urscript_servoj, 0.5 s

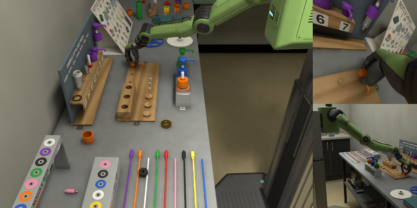R joints 38 27 33 -43 37, 601 -506 41, 0 0 -100, 67 -74 0, 23, tips 15 26 124, 24 64 125, 6 65 125, -10 41 60. Torso joints 815. Base. Camera 486 875 857, 0 -78 -62, -100 2 -3
servoj([0.6553, 0.4697, 0.5799, -0.7471, 0.6381])
rq_move(193)
set_thumb([0.015, 0.026, 0.124])
set_index([0.024, 0.064, 0.125])
set_middle([0.006, 0.065, 0.125])
set_ring([-0.010, 0.041, 0.060])
set_torso([0.815])
set_base([0.000, 0.000, 0.0000])

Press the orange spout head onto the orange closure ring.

servoj([0.6033, 0.4931, 0.8012, -0.9464, 0.7051])
rq_move(232)
set_thumb([0.016, 0.040, 0.121])
set_index([0.023, 0.056, 0.123])
set_middle([0.006, 0.058, 0.122])
set_ring([-0.010, 0.042, 0.057])
set_base([0.000, 0.000, -0.0001])
